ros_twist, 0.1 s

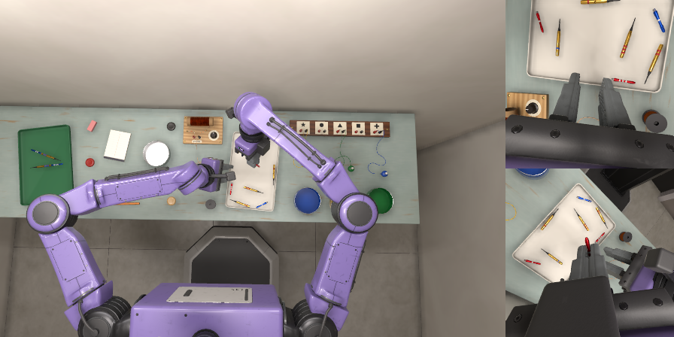R 482 -96 226, -44 -2 -90, -72 61 34, 5. L 462 -14 102, 18 -44 -88, -96 13 -26, 28. Base. Camera 341 -89 1169, 13 -1 -99, 2 -100 1

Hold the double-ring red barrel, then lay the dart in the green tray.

right_twist: {linear: {x: 0.000, y: 0.000, z: 0.000}, angular: {x: 0.00, y: 0.00, z: 0.00}}
right_gripper: {position: 0.000}
left_twist: {linear: {x: -0.151, y: -0.062, z: 0.022}, angular: {x: 0.78, y: 0.28, z: -0.20}}
left_gripper: {position: 0.028}
cmd_vel: {linear: {x: 0.000, y: 0.000}, angular: {z: 0.00}}
